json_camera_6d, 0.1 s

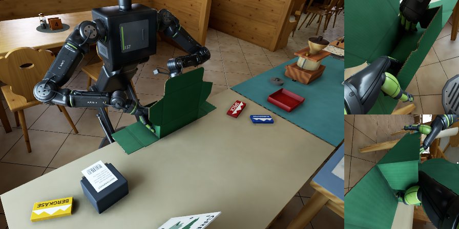R -80 71 1066, 42 90 12, 75 -41 51, 0, tips 16 39 124, 21 51 125, 6 50 125, -13 49 121, -27 49 109. L 9 -47 1226, -7 76 65, -22 -65 73, 96, tips 16 8 123, 21 -106 124, 4 -106 125, -13 -107 122, -28 -104 102. Base. Camera 1517, 6 -79 -62
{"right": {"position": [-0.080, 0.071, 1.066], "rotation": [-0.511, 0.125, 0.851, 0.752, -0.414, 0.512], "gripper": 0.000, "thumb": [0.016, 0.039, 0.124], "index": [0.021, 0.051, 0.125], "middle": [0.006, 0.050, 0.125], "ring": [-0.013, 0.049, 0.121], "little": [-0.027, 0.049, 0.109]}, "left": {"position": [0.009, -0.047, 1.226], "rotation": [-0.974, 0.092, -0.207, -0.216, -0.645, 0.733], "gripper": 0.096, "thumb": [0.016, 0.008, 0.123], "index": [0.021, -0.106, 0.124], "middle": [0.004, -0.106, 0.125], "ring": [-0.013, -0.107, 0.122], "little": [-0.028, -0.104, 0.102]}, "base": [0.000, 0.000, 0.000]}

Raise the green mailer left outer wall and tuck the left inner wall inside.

{"right": {"position": [-0.081, 0.079, 1.076], "rotation": [-0.486, 0.116, 0.866, 0.768, -0.417, 0.487], "gripper": 0.000, "thumb": [0.020, 0.077, 0.102], "index": [0.019, 0.030, 0.114], "middle": [0.005, 0.038, 0.118], "ring": [-0.011, 0.042, 0.118], "little": [-0.025, 0.047, 0.108]}, "left": {"position": [0.009, -0.043, 1.234], "rotation": [-0.973, 0.093, -0.212, -0.218, -0.678, 0.702], "gripper": 0.084, "thumb": [0.015, 0.008, 0.123], "index": [0.021, -0.106, 0.124], "middle": [0.003, -0.097, 0.128], "ring": [-0.013, -0.107, 0.122], "little": [-0.028, -0.104, 0.103]}, "base": [0.000, 0.000, 0.000]}
